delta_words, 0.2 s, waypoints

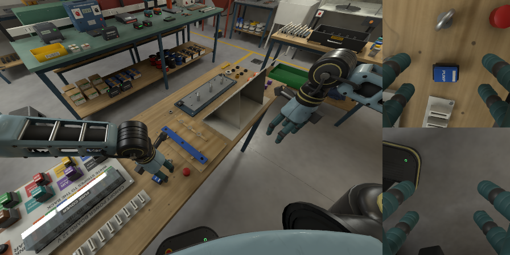R 304 381 299, 0 100 0, 87 0 50, 62, tips 19 -39 131, 19 39 131, -19 39 131, -19 -39 131. L -119 489 215, 6 99 12, 87 1 -50, 71, tips 19 44 131, 19 -43 131, -19 -44 131, -19 44 131. Base. Head -16 50. Camera 1449, 0 77 64, 100 0 0

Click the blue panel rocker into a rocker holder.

R right 0 tipaway 0 open 1t500500500i500500500m500500499r500500499 L right 2 down 21 near 1 cw 1 close 1t500500500i500500500m500500500r500500500 B500500500
